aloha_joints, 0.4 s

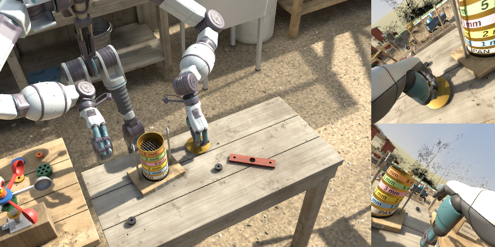R joints 84 49 -128 136 -24 -105 120, 503 -193 933, 59 -13 -79, 77 -18 61, 119, tips 21 -14 151, 33 130 154, 9 130 155. L joints 35 47 -51 115 18 -68 54, 591 180 814, 0 0 -100, -100 7 0, 9, tips 22 -44 152, 34 -73 154, 8 -74 154. Torso joints 547. Base. Camera 1568 -449 2088, -61 36 -71, 55 83 -5
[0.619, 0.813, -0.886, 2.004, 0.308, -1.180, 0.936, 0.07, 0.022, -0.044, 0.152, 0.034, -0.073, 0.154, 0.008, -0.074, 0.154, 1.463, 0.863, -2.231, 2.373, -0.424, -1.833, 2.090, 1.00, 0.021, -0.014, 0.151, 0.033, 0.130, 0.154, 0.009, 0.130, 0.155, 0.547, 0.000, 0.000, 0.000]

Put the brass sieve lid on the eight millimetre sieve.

[0.627, 0.817, -0.894, 2.006, 0.312, -1.182, 0.941, 0.00, 0.023, -0.060, 0.146, 0.032, -0.065, 0.151, 0.008, -0.066, 0.150, 1.463, 0.863, -2.231, 2.373, -0.424, -1.832, 2.090, 1.00, 0.021, -0.014, 0.152, 0.034, 0.130, 0.154, 0.009, 0.130, 0.155, 0.547, 0.000, 0.000, 0.000]
